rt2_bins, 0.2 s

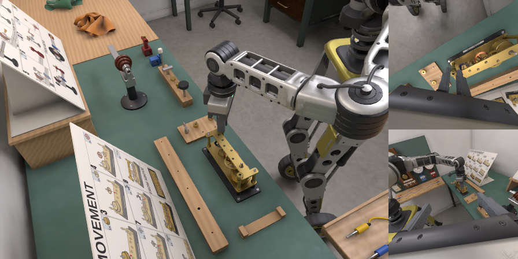R 411 -125 1195, -6 93 -35, 100 7 1, 110. L 446 254 944, 0 0 -100, 31 95 0, 15. Base. Camera 505 815 1536, 2 -68 -73, -100 4 -6

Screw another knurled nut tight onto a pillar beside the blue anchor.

0 128 128 128 128 128 128 0 128 128 128 128 128 128 186 128 128 128
